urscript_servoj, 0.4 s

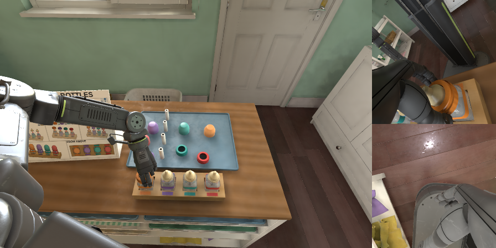R joints 0 26 -72 34 -26 12 -129, 181 -242 505, 47 69 -56, -40 -40 -83, 81, tips 13 -10 103, 18 89 104, 3 90 105, -11 90 102, -24 88 86. L joints 84 61 -124 100 122 -61 -116, 345 277 867, 0 1 -100, 70 72 0, 56, tips 13 -5 104, 20 -73 106, 5 -74 105, -8 -33 54, -18 -33 47. Torso joints 801. Base. Head 22 48. Camera 125 31 1469, 62 25 -74, 38 -93 0
servoj([0.0074, 0.4594, -1.2587, 0.5979, -0.4600, 0.2033, -2.2571]) # right
rq_move(0) # right
set_thumb([0.013, -0.010, 0.103]) # right
set_index([0.018, 0.089, 0.104]) # right
set_middle([0.003, 0.090, 0.105]) # right
set_ring([-0.011, 0.090, 0.102]) # right
set_little([-0.024, 0.088, 0.086]) # right
servoj([1.4745, 1.0728, -2.1723, 1.7384, 2.1284, -1.0700, -2.0214]) # left
rq_move(78) # left
set_thumb([0.013, -0.005, 0.104]) # left
set_index([0.020, -0.073, 0.106]) # left
set_middle([0.005, -0.074, 0.105]) # left
set_ring([-0.008, -0.033, 0.054]) # left
set_little([-0.018, -0.033, 0.047]) # left
set_torso([0.801])
set_base([0.000, 0.000, 0.0000])
set_head([0.3857, 0.8376])

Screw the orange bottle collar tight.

servoj([0.0090, 0.4583, -1.2602, 0.5948, -0.4601, 0.2046, -2.2560]) # right
servoj([1.4358, 1.3717, -2.1906, 1.9776, 1.9832, -0.4713, -1.2074]) # left
rq_move(79) # left
set_thumb([0.014, -0.005, 0.104]) # left
set_ring([-0.008, -0.033, 0.056]) # left
set_little([-0.018, -0.033, 0.049]) # left
set_head([0.3878, 0.8378])
